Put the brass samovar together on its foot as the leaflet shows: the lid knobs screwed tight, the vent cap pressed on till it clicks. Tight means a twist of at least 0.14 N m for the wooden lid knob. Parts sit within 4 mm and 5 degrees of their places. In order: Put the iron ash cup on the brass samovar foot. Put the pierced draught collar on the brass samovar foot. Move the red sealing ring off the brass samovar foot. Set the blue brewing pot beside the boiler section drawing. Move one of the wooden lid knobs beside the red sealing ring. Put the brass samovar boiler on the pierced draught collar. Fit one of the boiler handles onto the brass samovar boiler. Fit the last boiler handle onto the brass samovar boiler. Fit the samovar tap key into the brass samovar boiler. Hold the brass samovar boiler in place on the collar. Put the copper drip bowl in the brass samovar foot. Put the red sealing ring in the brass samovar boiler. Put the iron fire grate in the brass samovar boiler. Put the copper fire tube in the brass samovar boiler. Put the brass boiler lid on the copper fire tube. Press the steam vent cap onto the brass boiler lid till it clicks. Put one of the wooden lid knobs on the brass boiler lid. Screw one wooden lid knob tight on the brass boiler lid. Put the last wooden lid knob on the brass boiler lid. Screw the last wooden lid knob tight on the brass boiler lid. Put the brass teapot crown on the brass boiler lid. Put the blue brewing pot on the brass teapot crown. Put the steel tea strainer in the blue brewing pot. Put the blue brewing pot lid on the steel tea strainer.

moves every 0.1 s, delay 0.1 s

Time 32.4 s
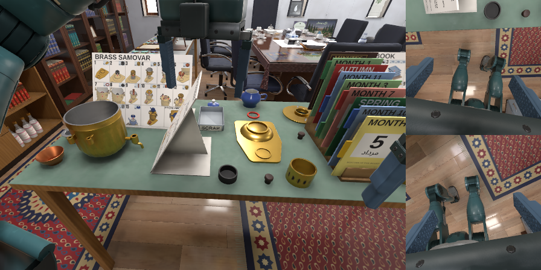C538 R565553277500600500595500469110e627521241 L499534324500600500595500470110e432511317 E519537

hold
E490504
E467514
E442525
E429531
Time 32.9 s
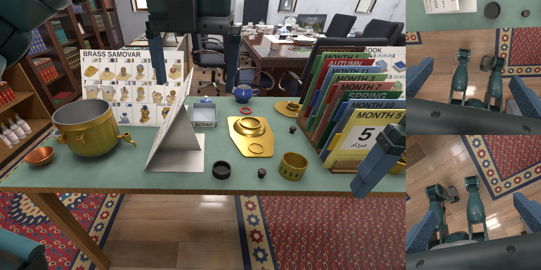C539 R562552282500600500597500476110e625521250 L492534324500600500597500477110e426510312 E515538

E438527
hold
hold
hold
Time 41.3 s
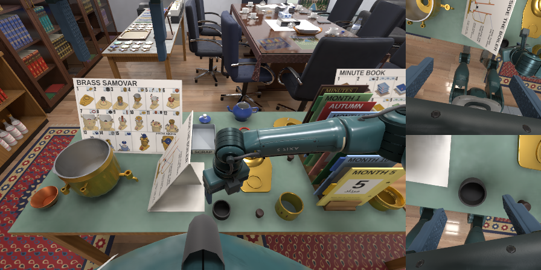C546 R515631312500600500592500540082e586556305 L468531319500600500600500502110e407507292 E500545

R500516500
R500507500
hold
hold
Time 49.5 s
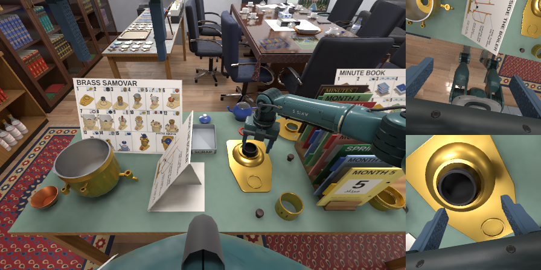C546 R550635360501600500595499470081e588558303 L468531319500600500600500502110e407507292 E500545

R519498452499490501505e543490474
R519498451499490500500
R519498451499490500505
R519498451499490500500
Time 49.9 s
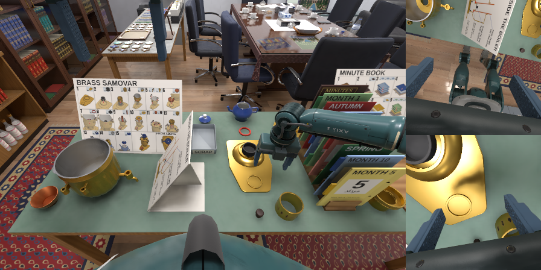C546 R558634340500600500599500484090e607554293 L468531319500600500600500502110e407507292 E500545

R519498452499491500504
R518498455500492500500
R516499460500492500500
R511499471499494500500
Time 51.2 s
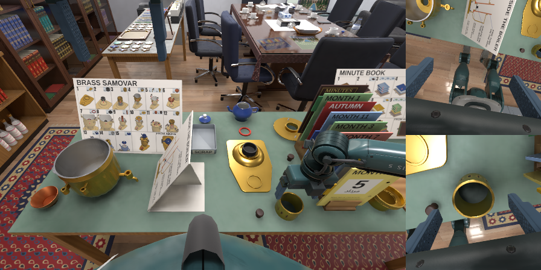C546 R568632314500600500600500502096e625551272 L468531319500600500600500502110e407507292 E500545

R500510498
R499517497
R499522497
R500524498
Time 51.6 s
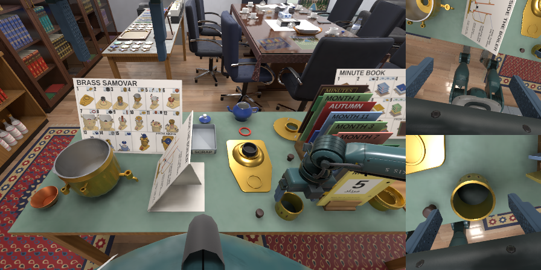C546 R568636313500600500600500502096e625552273 L468531319500600500600500502110e407507292 E500545

R500522499
R500516500
R500510500
R500506500
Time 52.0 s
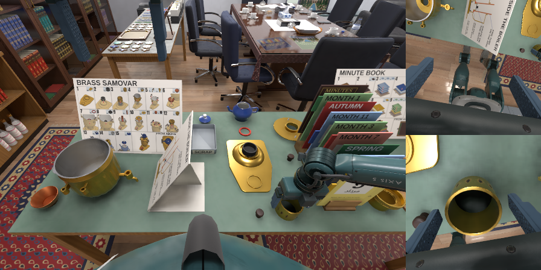C546 R568645312500600500600500502096e623556274 L468531319500600500600500502110e407507292 E500545

hold
hold
hold
R500499500500500500460
R500499500500500500460
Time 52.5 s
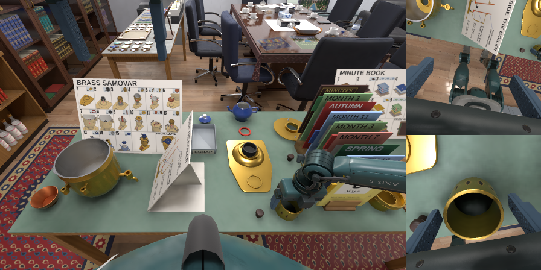C546 R568647312500600500600500502096e622557275 L468531319500600500600500502110e407507292 E500545

R500500500500500500460
R501500500500500500460
R501500500500500500460
R500500500500500500490
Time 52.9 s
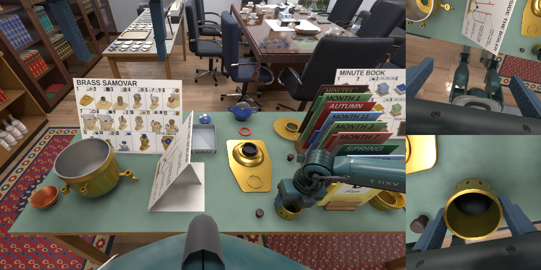C546 R568646312500600500600500502072e623556274 L468531319500600500600500502110e407507292 E500545

R500498500500500500490
R500494500500500500490
R500487500e502491500
R500480500
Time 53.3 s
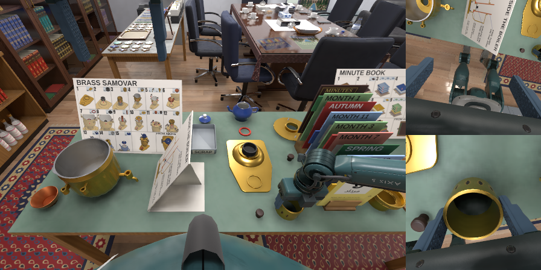C546 R568645312500600500600500502072e623556274 L468531319500600500600500502110e407507292 E500545

R499474500
R499473500
R500478500
R500484500
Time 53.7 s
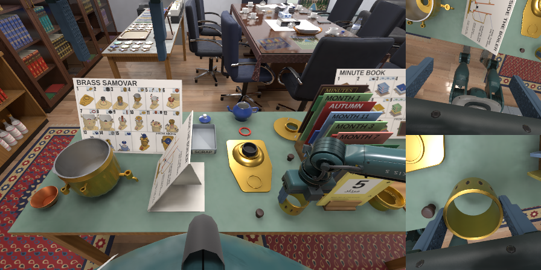C546 R568634312500600500600500502072e625551273 L468531319500600500600500502110e407507292 E500545

R500491500
R500496500
hold
hold
R498499505500501500500
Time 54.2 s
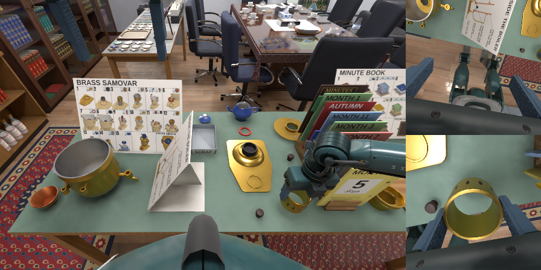C546 R568631312500600500600500502072e625550272 L468531319500600500600500502110e407507292 E500545

R495499512500502500500
R491498523500504500500
R488498532500506500500
R485498540500508500500
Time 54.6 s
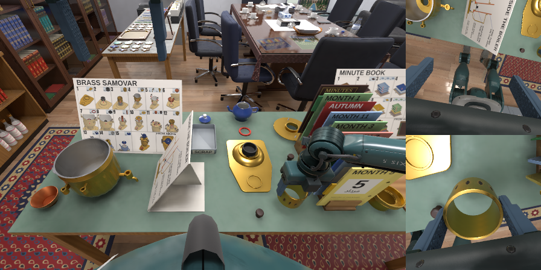C546 R565631319500600500600500498072e621551279 L468531319500600500600500502110e407507292 E500545

R483498544500509500500
R482497546501509500500
R482497547501509500500
R483497546500509500500
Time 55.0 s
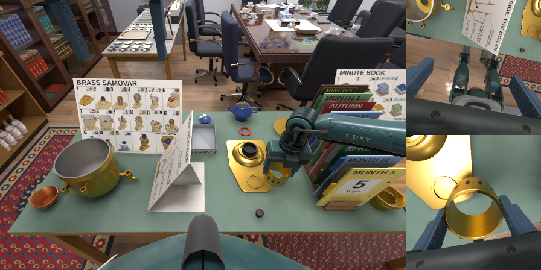C546 R559631335500600499599500486072e612553288 L468531319500600500600500502110e407507292 E500545

R483497546500509500500
R483497546501509500500
R483497545501508500500
R484498542501508500500
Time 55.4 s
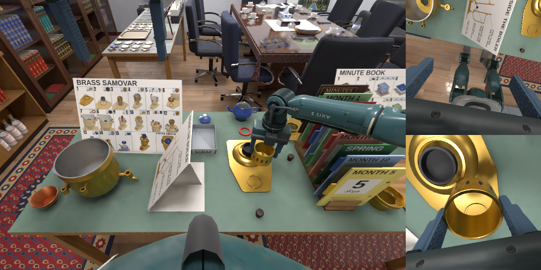C546 R551630355500600499596500473072e597555300 L468531319500600500600500502110e407507292 E500545

R486500536501507500500
R492504522501504500500
R498508508
R501507501
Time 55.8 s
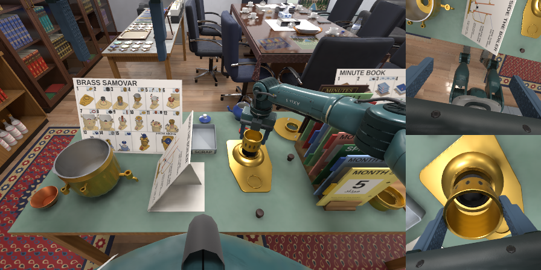C546 R546631370500600499593500464072e580557306 L468531319500600500600500502110e407507292 E500545

hold
hold
hold
R501502500
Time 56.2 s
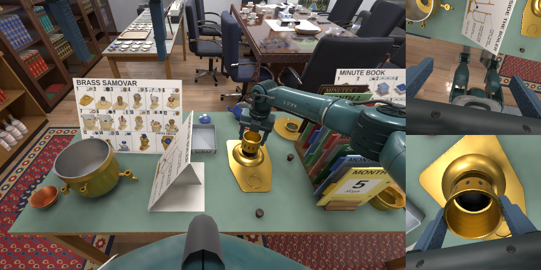C546 R546633370500600499593500464072e579558306 L468531319500600500600500502110e407507292 E500545

R502505500
R501510500
R500512500
R499512500
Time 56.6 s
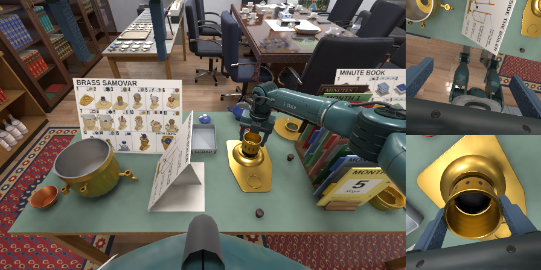C546 R546635370500600499593500464072e579559306 L468531319500600500600500502110e407507292 E500545

R500510500
R500507500
R500506500
R500505500
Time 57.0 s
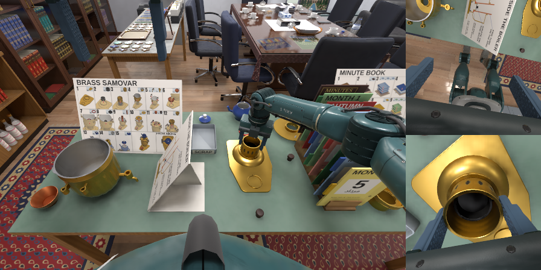C546 R546640370500600499593500464072e577561306 L468531319500600500600500502110e407507292 E500545

R500504500
hold
hold
hold
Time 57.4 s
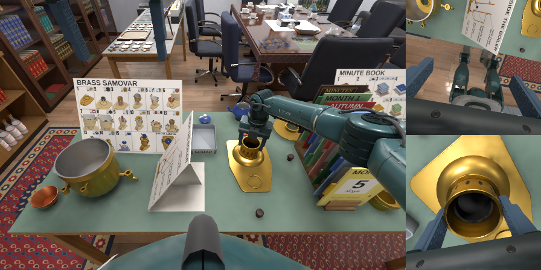C546 R546641370500600499593500464072e576562307 L468531319500600500600500502110e407507292 E500545

R500501500
R500501500500500500514
R500500500500500500513
hold
hold
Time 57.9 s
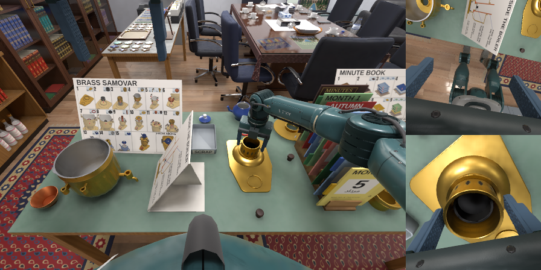C546 R546641370500600499593499464085e576562306 L468531319500600500600500502110e407507292 E500545

hold
hold
R500494500 L495504502500499500500e495498496
R500486499 L489509504501498500496e488495490
R501474497 L479518506502496501500e480494483
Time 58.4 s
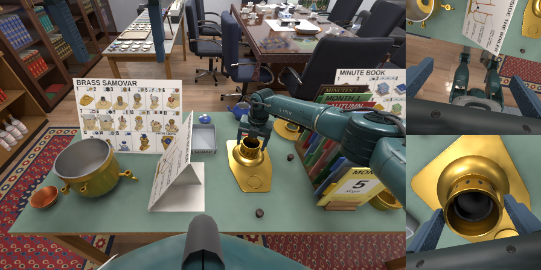C546 R546639370500600500593500464085e576561306 L467532320500600500600500503109e406507291 E500545

R502465493500499500500 L470525509502493501496e474497478
R505461483500497500500e533475493 L463530512503492501500e471506480
R508461472500495500500 L460533513503492501497e471516483
R510462465499494500500 L459534513503492501500
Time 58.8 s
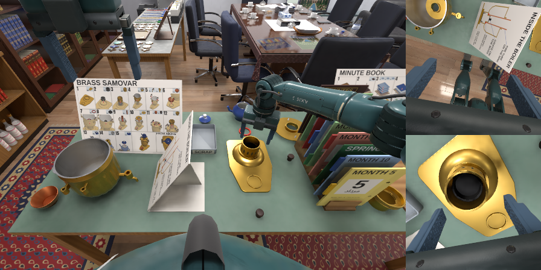C546 R548624365500600500594500467085e586554305 L454543324498600503599501513099e396507283 E500545

R511463463499494500500 L459534513503491501496
R511462463499494500500 L459534513503491501500
R510463463499494500500 L459534513503491501496
R510463463499493500500 L459534513503492501500
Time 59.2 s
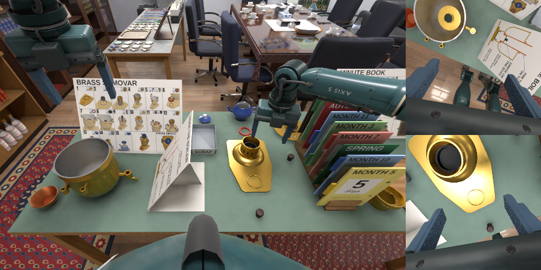C546 R552608350500600500597500475085e602544298 L436558329497600507597501525091e385516277 E500545

R510463462499493500500 L459534513503492501497
R511462462499494500500 L459534513503491501500e486514484
R511462462499494501500 L459534513503491501496
R511463463499494500500 L459533512503492501500
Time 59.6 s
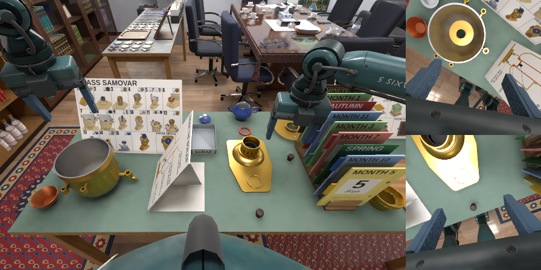C546 R558590332500600501599500485085e616536285 L417575335494599511592501539084e377526268 E500545

R510463463499493500500 L459534512503492501496
R510462463499493500500 L459534513504491501500
R510462463499493500500 L460534513504491502497
R510465465499494500500e512489478 L463531512503492502500
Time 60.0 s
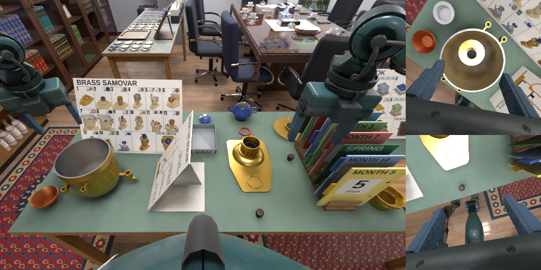C546 R562576318500600501600500494085e622533277 L401588339492599514587500549077e374531264 E500545

R509469469499495500500e510489480 L466528510502493501500
R506477478499496500500 L475520508502495500500
R503485486499497500500 L485513505502497500500
R502493493 L493506503
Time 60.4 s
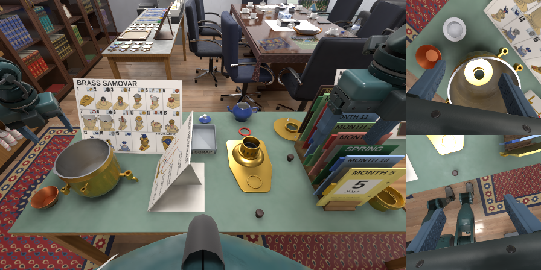C546 R565564307500600501600500501085e627529269 L388599343489598516582500557077e373535263 E500545

L498501501500499501503
hold
hold
L500500500500500500496
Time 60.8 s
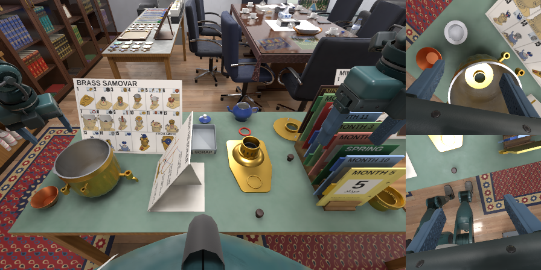C546 R566563306500600500600500501085e627529268 L387599343488598516582500558080e373535263 E500545

hold
hold
hold
B500497496
B502493490
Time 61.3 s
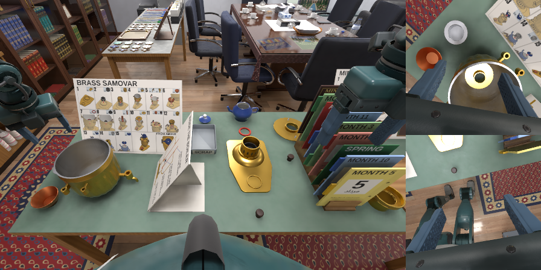C546 R565563306500600500600500501085e627529269 L387599343488598516582500558076e373535263 E500545

B504488482
B505483475
B506478469
B507474463
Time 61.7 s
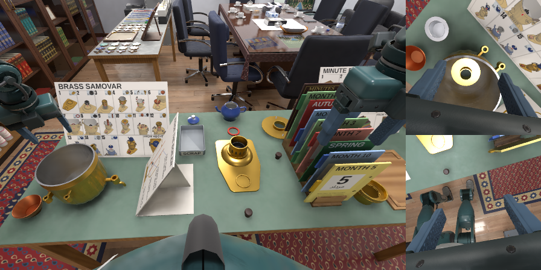C546 R566563306500600500600500501085e625529269 L387599343489598516582500558076e372535261 E500545

B508470458
L501500500 B509467454
B510465450
B510463447
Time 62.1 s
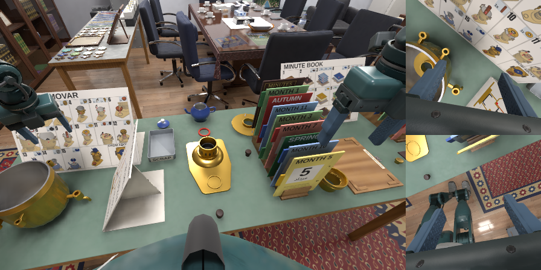C546 R566563306500600500600500501085e627529268 L387599343488598516582500558076e373535263 E500545

R500500500 B510462446
B510462446
B510462446
B510464448
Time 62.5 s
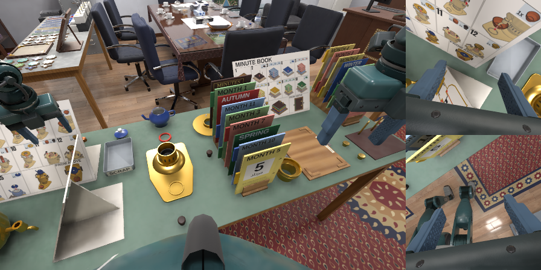C546 R565563306500600500600500501085e624529270 L387599343488598516582500558076e370535260 E500545

B509466450
B508468454
B508471458
B507474463
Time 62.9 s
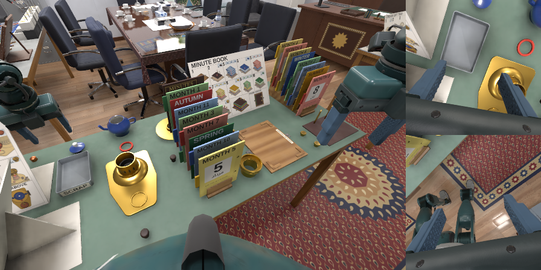C546 R565563306500600500600500501085e624529270 L387599343488598516582500558076e371535261 E500545

B506479469
B505483476
B504488483
B502493490
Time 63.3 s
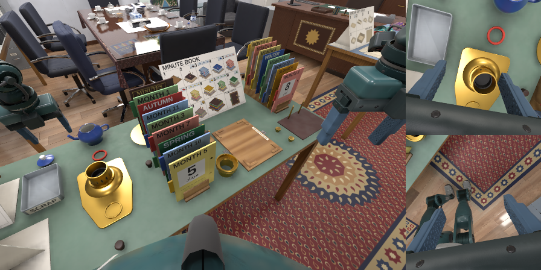C546 R565563306500600500600500501085e626529269 L387599343488598516582500558076e372535262 E500545

hold
hold
hold
hold
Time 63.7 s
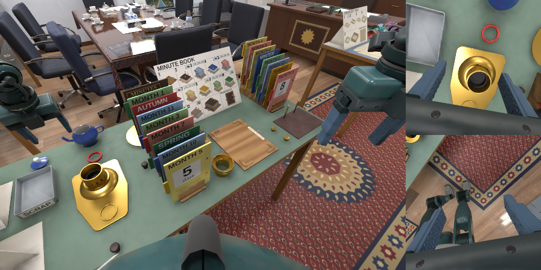C546 R565563306500600500600500501085e627529269 L387599343488598516582500558076e373535264 E500545

hold
hold
hold
L500505503
L500512506
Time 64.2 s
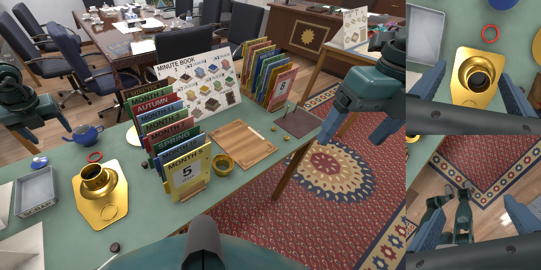C546 R565563306500600500600500501085e627529269 L387599343488598516582500558076e373535263 E500545

L501523511
L501531516
L501539520
L501543522
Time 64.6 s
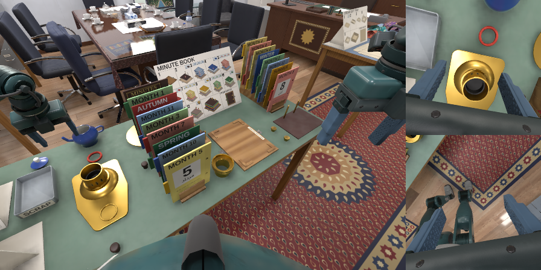C546 R565563306500600500600500501085e627529269 L388610349488598516582500558076e377539271 E500545

L501545523
L501545523
L502541521501501500500
L502536518
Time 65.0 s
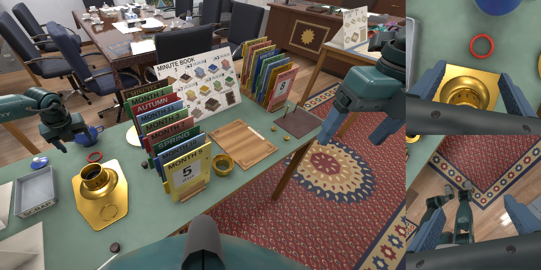C546 R565563306500600500600500501085e627529268 L388629358488598515582501558076e385548283 E500545

L501525513
L500516508
L500507504
hold
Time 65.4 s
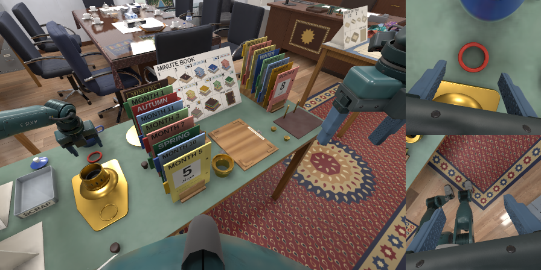C546 R565563306500600500600500501085e627529268 L388639363488598516582500557076e391553287 E500545

hold
hold
hold
L499504500
L498509501
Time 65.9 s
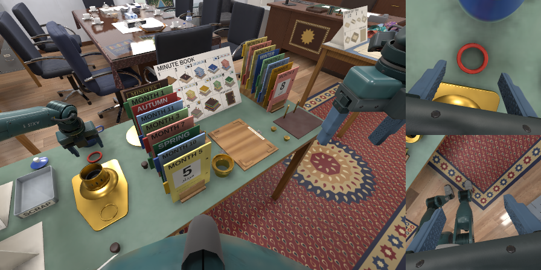C546 R565563306500600500600500501085e627529269 L388639363488598516582500557076e390553287 E500545

L497516502
L497522503
L498523503
L498520503
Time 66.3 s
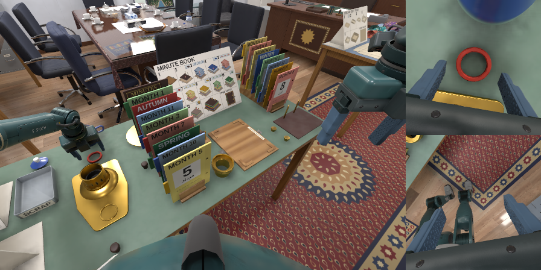C546 R565563306500600500600500501085e627529269 L386647364488598516582500557076e393557289 E500545

L498515502
L499510501
L499505501
L500502501
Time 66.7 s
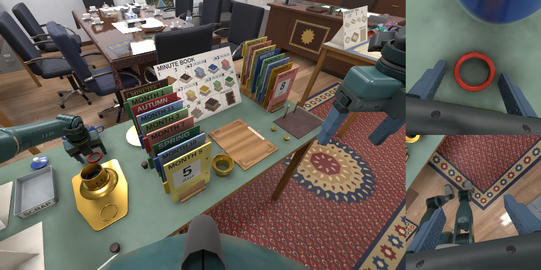C546 R565563306500600500600500501085e627529269 L386653365488598516582500557076e398563291 E500545

hold
hold
L500500500500500500460
L500500500500500500460
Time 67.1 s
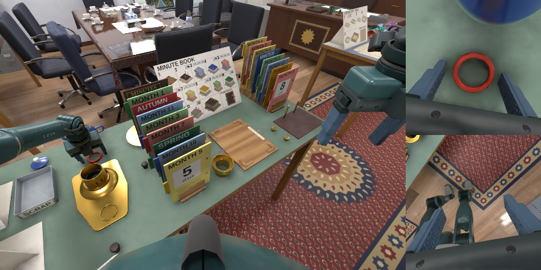C546 R565563306500600500600500501085e627529269 L386653365488598516582500557074e398563291 E500545

L500500500500500500460
L500500500500500500460
L500500500500500500460
L500500500500500500490
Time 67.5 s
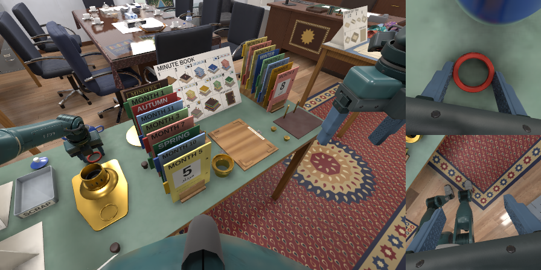C546 R565563306500600500600500501085e627529269 L386653365488598516582500557057e398563291 E500545

L500499500500500500490
L500496500500500500490
L500491500
L500484499
L500478499
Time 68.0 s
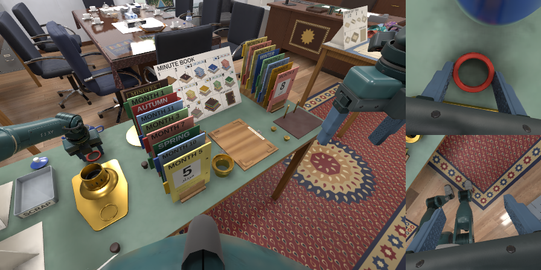C546 R565563306500600500600500501085e627529268 L386649365488598517582500557057e396560290 E500545

L500474499e489480498
L500475500
L500481500
L500489499
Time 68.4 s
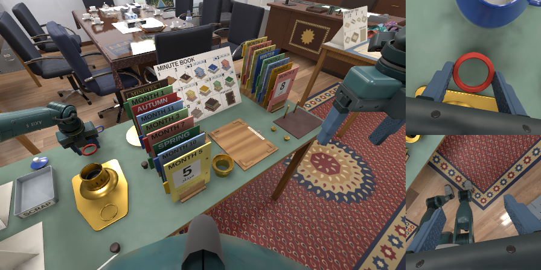C546 R565563306500600500600500501085e627529269 L386640365488598517582500557057e392554289 E500545

L500494500
hold
hold
hold
L503496497500499500500
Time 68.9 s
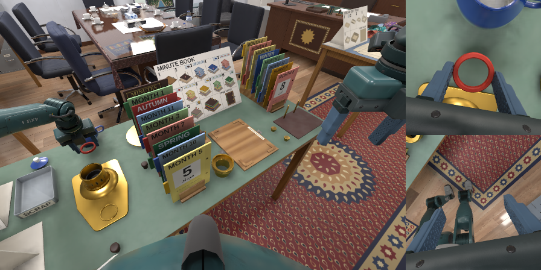C546 R565563306500600500600500501085e627529269 L386638365488598516582500557057e391552288 E500545

L507490493500498500500
L512480487500496500500
L518472482500494499500
L522465479500493499500
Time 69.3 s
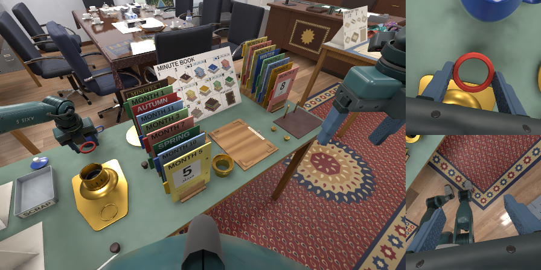C546 R565563306500600500600500501085e627529268 L389633362488598516580500560057e388549285 E500545

L525463476499493500500
L527463474499492500500
L529466472500492500500
L531471470500491500500
